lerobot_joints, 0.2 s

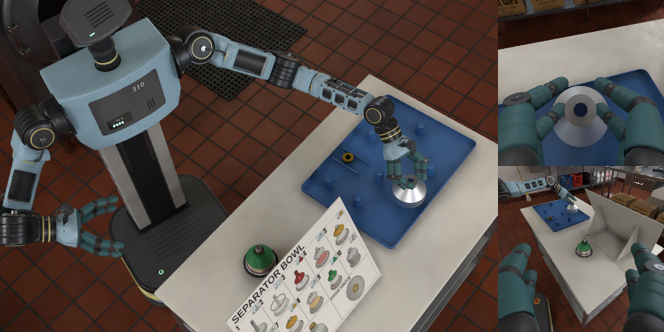R joints 10 37 22 127 -77 88 -123, 412 -195 343, 32 87 -37, 94 -34 3, 112, tips 19 -66 131, 19 66 131, -19 66 131, -19 -66 131. L joints 29 49 -5 57 66 -47 60, 627 573 103, 75 0 -66, 0 -100 0, 28, tips 19 22 131, 19 -22 131, -19 -26 132, -19 26 132. Torso joints 674. Base. Camera 1246 -214 1627, -51 24 -83, 54 84 -9
{"right_j1.pos": 10.3, "right_j2.pos": 37.4, "right_j3.pos": 21.6, "right_j4.pos": 127.4, "right_j5.pos": -77.2, "right_j6.pos": 88.4, "right_j7.pos": -123.2, "right_grip.pos": 100, "right_thumb_x.pos": 18.6, "right_thumb_y.pos": -65.8, "right_thumb_z.pos": 131.2, "right_index_x.pos": 18.6, "right_index_y.pos": 65.7, "right_index_z.pos": 131.2, "right_middle_x.pos": -18.6, "right_middle_y.pos": 65.7, "right_middle_z.pos": 131.2, "right_ring_x.pos": -18.6, "right_ring_y.pos": -65.7, "right_ring_z.pos": 131.2, "left_j1.pos": 28.8, "left_j2.pos": 49.2, "left_j3.pos": -5.0, "left_j4.pos": 56.9, "left_j5.pos": 66.5, "left_j6.pos": -47.4, "left_j7.pos": 60.4, "left_grip.pos": 25, "left_thumb_x.pos": 18.6, "left_thumb_y.pos": 22.4, "left_thumb_z.pos": 131.0, "left_index_x.pos": 18.6, "left_index_y.pos": -22.1, "left_index_z.pos": 131.0, "left_middle_x.pos": -18.6, "left_middle_y.pos": -25.9, "left_middle_z.pos": 132.1, "left_ring_x.pos": -18.6, "left_ring_y.pos": 25.6, "left_ring_z.pos": 132.3, "t1.pos": 674.2, "forward.pos": 0.0, "left.pos": 0.0, "turn_left.pos": 0.0}

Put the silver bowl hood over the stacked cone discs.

{"right_j1.pos": 10.2, "right_j2.pos": 37.4, "right_j3.pos": 21.7, "right_j4.pos": 127.5, "right_j5.pos": -77.2, "right_j6.pos": 88.4, "right_j7.pos": -123.2, "right_grip.pos": 100, "right_thumb_x.pos": 18.6, "right_thumb_y.pos": -65.8, "right_thumb_z.pos": 131.2, "right_index_x.pos": 18.6, "right_index_y.pos": 65.7, "right_index_z.pos": 131.2, "right_middle_x.pos": -18.6, "right_middle_y.pos": 65.7, "right_middle_z.pos": 131.2, "right_ring_x.pos": -18.6, "right_ring_y.pos": -65.7, "right_ring_z.pos": 131.2, "left_j1.pos": 15.3, "left_j2.pos": 54.5, "left_j3.pos": 0.4, "left_j4.pos": 76.3, "left_j5.pos": 68.7, "left_j6.pos": -50.9, "left_j7.pos": 68.0, "left_grip.pos": 26, "left_thumb_x.pos": 18.6, "left_thumb_y.pos": 22.4, "left_thumb_z.pos": 131.6, "left_index_x.pos": 18.6, "left_index_y.pos": -23.0, "left_index_z.pos": 131.1, "left_middle_x.pos": -18.6, "left_middle_y.pos": -17.3, "left_middle_z.pos": 130.1, "left_ring_x.pos": -18.6, "left_ring_y.pos": 16.9, "left_ring_z.pos": 129.8, "t1.pos": 674.2, "forward.pos": 0.0, "left.pos": -0.2, "turn_left.pos": 0.0}
